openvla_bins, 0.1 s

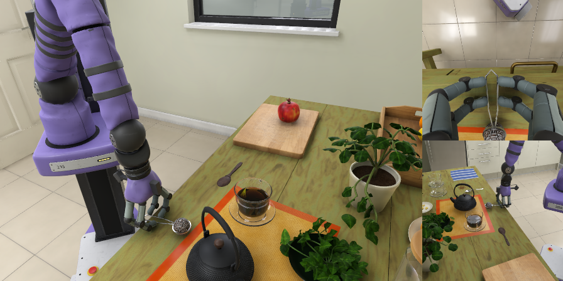R -152 209 752, 12 88 46, 49 -46 74, 16, tips 18 -17 130, 18 15 130, -18 15 130, -18 -16 130. Camera 553, -4 -86 -51

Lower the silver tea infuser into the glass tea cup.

128 122 125 129 127 129 2 128 128 128 128 128 128 128 128 128 128 128 128
